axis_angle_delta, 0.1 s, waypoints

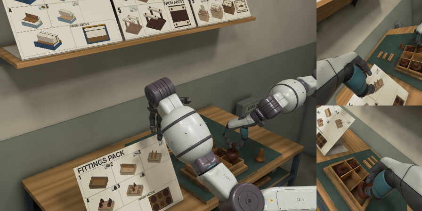R 647 239 154, 3 2 -100, 94 34 4, 12, tips 21 42 153, 29 73 154, 6 76 154. L 733 629 322, 0 0 -100, -87 50 0, 32, tips 22 -32 154, 30 -84 155, 6 -84 154. Base. Camera -192 1451 1026, 68 -60 -43, -65 -76 3

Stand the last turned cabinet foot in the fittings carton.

right position: 0.0 0.1 -4.1; rotation: -0.87 -0.47 0.13 0.5; gripper: 0.0; thumb: 0.0 1.0 -0.3; index: 0.0 -0.5 -0.2; middle: 0.0 -0.5 -0.2
left position: 0.0 0.0 0.0; gripper: 3.2; thumb: 0.0 0.0 0.0; index: 0.0 0.1 -0.1; middle: 0.0 0.0 0.0
base: 0.1 0.0 0.0
